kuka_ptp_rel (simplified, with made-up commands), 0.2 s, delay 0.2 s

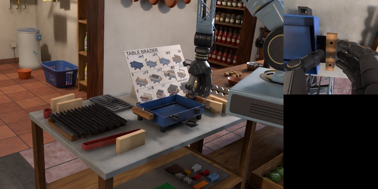R joints 18 41 -23 124 45 25 29, 483 -304 91, 1 4 -100, -28 -96 -5, 31, tips 0 -28 176, 30 27 178, 0 26 178, -30 26 178. Torso joints 629. Base. Camera -73 1109 599, 49 -80 -33, -84 -54 5

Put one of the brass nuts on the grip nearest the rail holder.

PTP_REL {A1 -0.68, A2 -0.91, A3 -0.83, A4 0.23, A5 -0.79, A6 0.70, A7 0.71}
GRIP(32.8)
